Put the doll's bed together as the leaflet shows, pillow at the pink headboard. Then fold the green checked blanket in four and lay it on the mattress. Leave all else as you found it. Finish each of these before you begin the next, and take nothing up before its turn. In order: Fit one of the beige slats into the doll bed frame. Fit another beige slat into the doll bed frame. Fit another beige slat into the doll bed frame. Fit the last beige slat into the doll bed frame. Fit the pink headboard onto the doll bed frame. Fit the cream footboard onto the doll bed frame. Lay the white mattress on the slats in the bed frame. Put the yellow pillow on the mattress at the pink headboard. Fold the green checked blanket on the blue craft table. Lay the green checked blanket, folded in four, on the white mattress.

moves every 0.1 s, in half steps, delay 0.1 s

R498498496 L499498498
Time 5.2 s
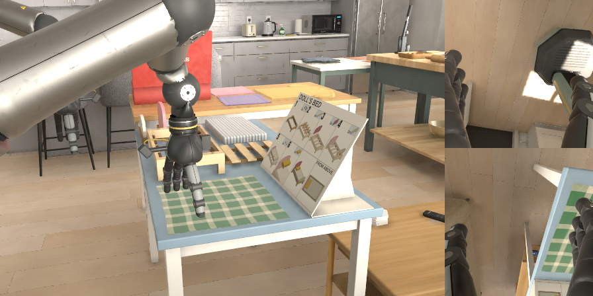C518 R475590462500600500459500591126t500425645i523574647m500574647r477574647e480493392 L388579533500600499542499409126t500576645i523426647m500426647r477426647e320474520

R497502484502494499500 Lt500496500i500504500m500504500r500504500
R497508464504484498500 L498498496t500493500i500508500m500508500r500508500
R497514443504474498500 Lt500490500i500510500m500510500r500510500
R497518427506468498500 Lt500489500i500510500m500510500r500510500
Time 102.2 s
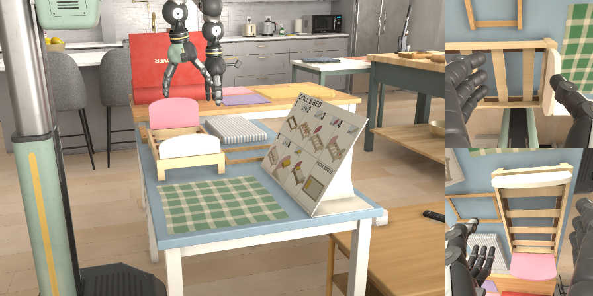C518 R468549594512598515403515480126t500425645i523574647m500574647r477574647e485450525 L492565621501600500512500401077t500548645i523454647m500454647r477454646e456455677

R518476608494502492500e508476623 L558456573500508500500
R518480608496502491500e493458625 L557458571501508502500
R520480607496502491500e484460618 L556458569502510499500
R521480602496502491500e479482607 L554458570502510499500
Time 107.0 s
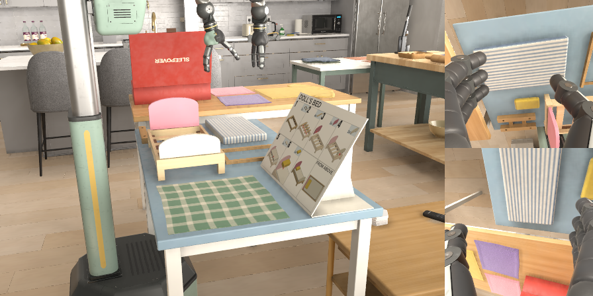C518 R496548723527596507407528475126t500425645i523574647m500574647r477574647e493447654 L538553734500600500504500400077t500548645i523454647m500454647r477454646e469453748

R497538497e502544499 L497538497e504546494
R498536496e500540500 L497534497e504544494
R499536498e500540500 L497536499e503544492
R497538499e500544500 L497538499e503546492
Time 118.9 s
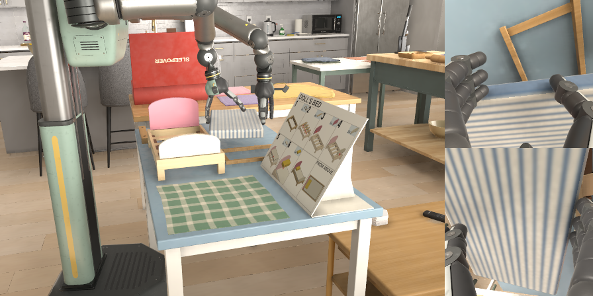C518 R497591660527596500404527500126t500424645i523574647m500574647r477574647e479484597 L536596660500600500478500402077t500548645i523454647m500454647r477453646e476490693

hold
hold
R499496472501492497500 L489498485500492500500
R494496446501482497500 L484496472500482500500
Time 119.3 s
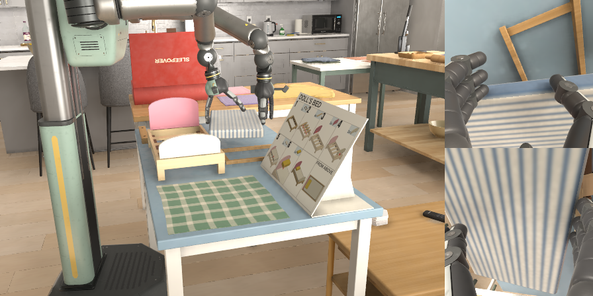C518 R497590658527596500404527498126t500424645i523574647m500574647r477574647e480484595 L536596659501600500481500402077t500548645i523454647m500454647r477453647e476490693

R488494433501478497500 L477496467501478502500
R479494437500478500500 L467496469501478502500
R458496453500482500500 L444498476500482500500t500502501r500501500
R437498471499486498500 L425498487498488501500r500501499
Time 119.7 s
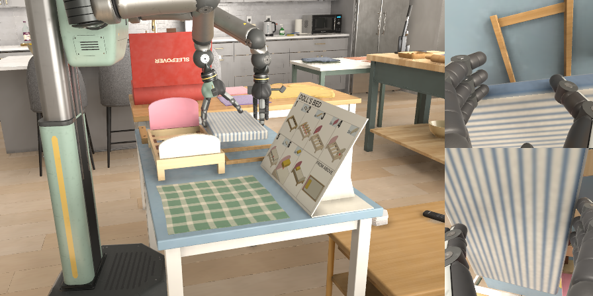C518 R493590646526596505405527484126t500424645i523574647m500574647r477574646e482481584 L531596653500600501495501400077t500548645i523454647m500454647r477454647e476490692

R424498481499490498500e500496496 L413498490498492501500
R420496482e500498504 L409498487t500501500r500501499
R417498479e500502509 L409500481501498502500
R416500478e498504520 L407500477
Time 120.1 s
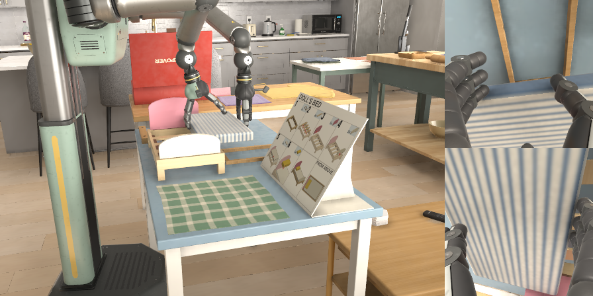C518 R476590642526596506406527479126t500424645i523574647m500574647r477574646e482480581 L514595651501600500501500400078t500549645i523454647m500454647r477454646e476488703

R416498478 L408500474
R415498480 L409500476498500501500t500500499
R416498482e493500549 L408500479
R421500484e487482565 L412500479
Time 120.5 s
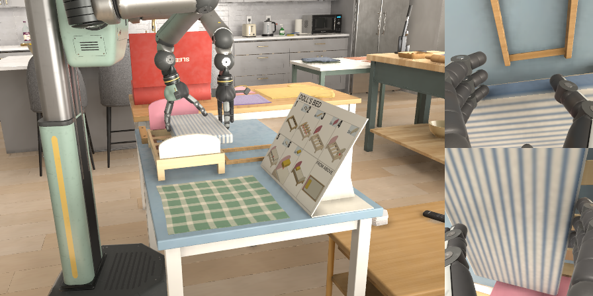C518 R455590637526596506406527479126t500424645i523574647m500574647r477574646e481481591 L493596646501600500501500400077t500548645i523454647m500454647r477454646e475489708

R440506487m500496501e486488558 L432506484
R461510491i500495501e490504537 L453512488r500501501
R482508495 L474508491
hold
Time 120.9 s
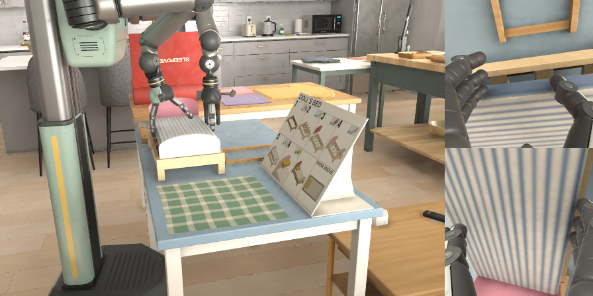C518 R446592635526596506406527479126t500424645i523574646m500574646r477574646e478481600 L483597644501600500501500400077t500548645i523454647m500454647r477453647e475490708

hold
R502498499501498497500i500496502r500497502 Lr500501500
hold
Lt500501501
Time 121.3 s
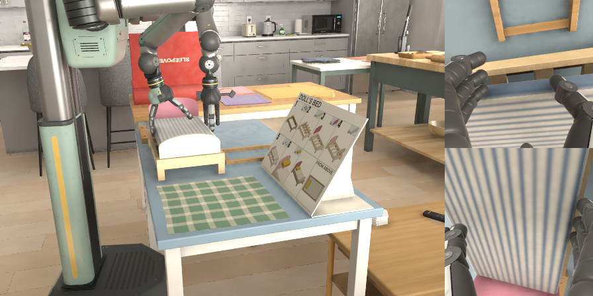C518 R446592635526596506406527478126t500424645i523574646m500574646r477575647e478481601 L483597644501600500501500400077t500548645i523454647m500454647r477453647e475491708

Rm500496502
R500506500495500498500r500496501 L492508497496500500500
R499514498492500497500 L491514495491500500500t500501500
R500520500494500496500i500495502r500496501 L492520497493500499500
R500522500497500497500m500495502 L493524499
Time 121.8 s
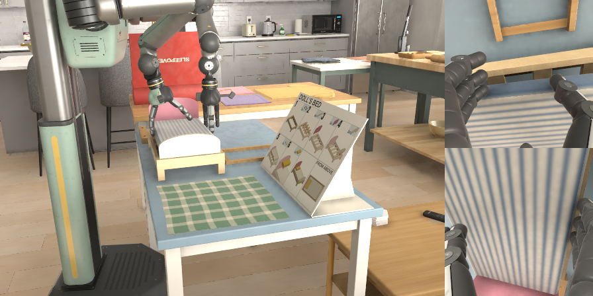C518 R445594634527596503407527477126t500425645i523574646m500574647r477574647e477483604 L483599643501600496502496400077t500548645i523454647m500454647r477453647e474493710

R500516504 L493518503r500501499
R498510512i500495502 L491510508
R499512507502498499500r500496501 L492512506501500502500
R501514502504500500500 L491516500503500503500r500501500
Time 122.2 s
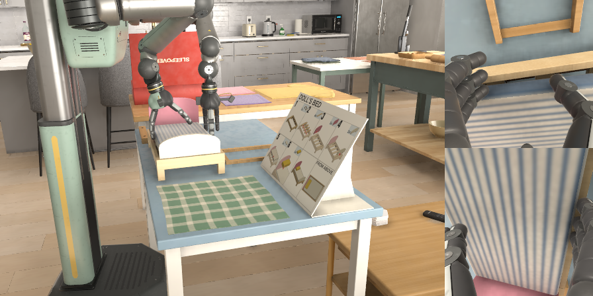C518 R445597635527596502407527477126t500425645i523574647m500574647r477574647e476486606 L483603644502600496502496400077t500548645i523454647m500454647r477454646e474495711

R502512495507500501500 L495514493505502502500
R504510494508500499500 L496510491507502501500
R502506495
R502500499502500499500 Lt500501499
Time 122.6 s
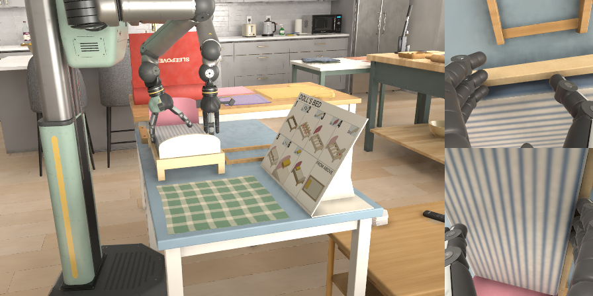C518 R445600635526596506406527477126t500425645i523574647m500574647r477574646e478488603 L483606644500600500501500400077t500548645i523454647m500454647r477453646e475496708

L493502499
Rm500496501 Lr500502501
Lt500503500i500498500m500498500r500500501
R497498499 L497502497t500503500
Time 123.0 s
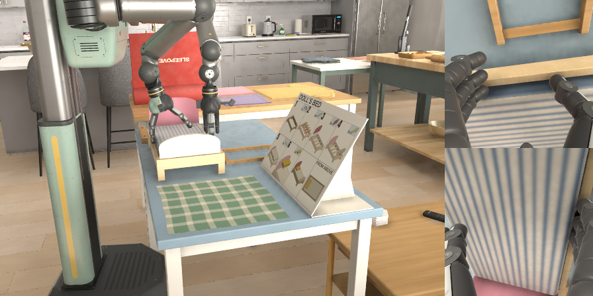C518 R445600635526596506406527478126t500424645i523574647m500574647r477574646e478489602 L483606644500600501501501400077t500548644i523454647m500454647r477453646e475496707

R494496496r500497502 L502500499t500504500r500499501
R492496497 L504496500
R493494499499500503500i500497501 L507488501r500498501
R496486500497500508500i500499500m500501500r500501499 L505466502r500499500
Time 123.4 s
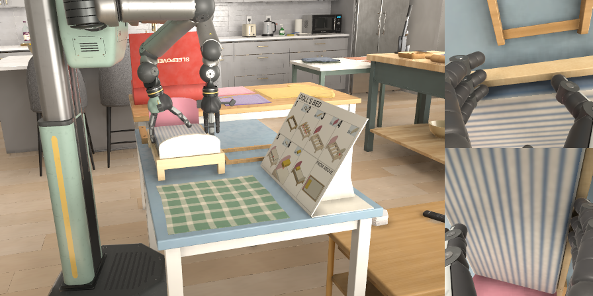C518 R444600635526596506406527478126t500424645i523571648m500571647r477571648e478488603 L483605644500600500501500400081t500551645i523452647m500452647r477452647e475496707

R499480498497500512500i500503499m500503499r500503499 L504446509500498500500t500499501
R502480499497500514500m500503499 L506454528500486500500t500499500
R505484502497500514500i500503499r500502499 L511472545500472500500
R508486503497500512500i500502499 L518484562500464500500t500499500
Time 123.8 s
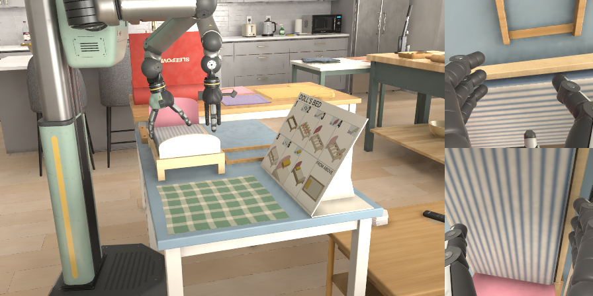C518 R444597635519598504404519477126t500424645i523572647m500573647r477574647e480485596 L485597647500600500506500400082t500551645i523452647m500452647r477452647e474491711

R509488505498500512500 L521490567500462500500
R510488502497500512500 L520492570500462500500
R511488500497500512500 L517494569500462500500
R510488498498500512500 L514494568500462500500
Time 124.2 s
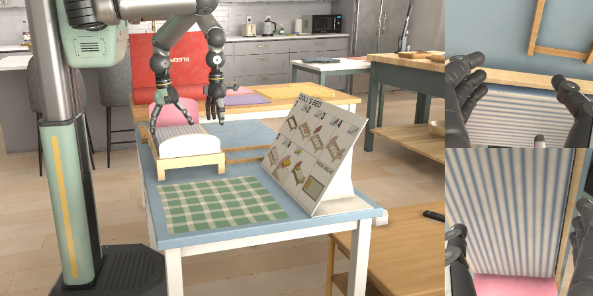C518 R446594635509600502403509477126t500424645i523574647m500573647r477574647e481483589 L489595661500600500533500406081t500550645i523452647m500452647r477452647e470490724

R510488493498500512500 L508496569500464500500
R516484478 L503498573500462500500e472496556
R523482462500502504500e499478444 L499500577500462500500
R527482447e496474436 L492500578500462500500
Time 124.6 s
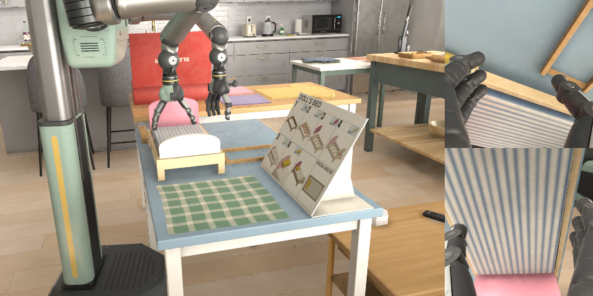C518 R450591633502600501403502477126t500424645i523574647m500573647r477574647e482480581 L492594677500600500559500419081t500550645i523452647m500452647r477452647e464490737

R528482440500502500500e495478424 L486504578500464500500
R529482435e490480422 L482506580502464499500
R529484435500502500500 L480506579503462501500
R529484437 L477506573500462500500
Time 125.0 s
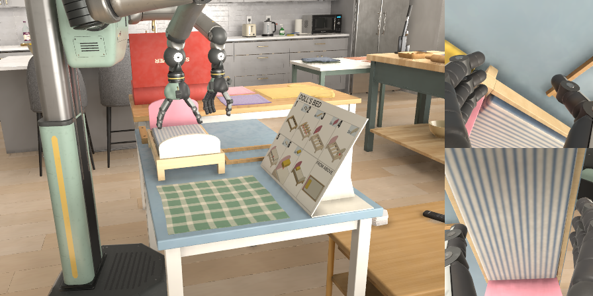C518 R456588621501600501402501478126t500424645i523574647m500573647r477574647e480475565 L490595695500600500579500439081t500550645i523452647m500452647r477452647e455490750

R529484437500502500500 L476508569500462500500
R529482437 L468506557500464500500
R530484433497502499500 L462506547500464500500
R533484427497504499500 L451510532500462500500
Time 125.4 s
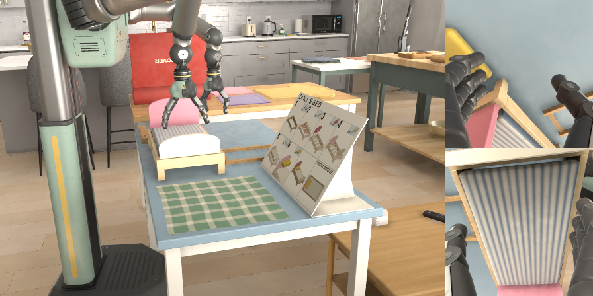C518 R463584607501600501402501479126t500424645i523574647m500573647r477574647e475471547 L485597710500600500593500464081t500550645i523452647m500452647r477452647e443491761

R537486420500504500500e454508404 L442512521500462500500
R538486418e447514403 L431514506500464500500
R538488416500502500500 L423514494500462500500
R538486418e446512430 L420514487501462502500
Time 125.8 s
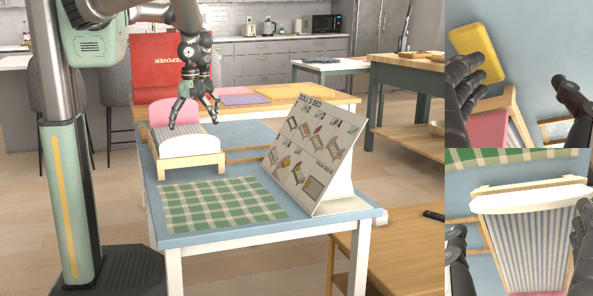C518 R471581591501600501402501482126t500424645i523574647m500573647r477574647e465471527 L472600715500600499600500491081t500550645i523452647m500452647r477452647e433493768

R538486422499504498500e448520435 L424514485501466502500e483510512
R531488436 L435512487500472500500
R521494454 L452508490500480500500
R511496476 L472506497500488500500
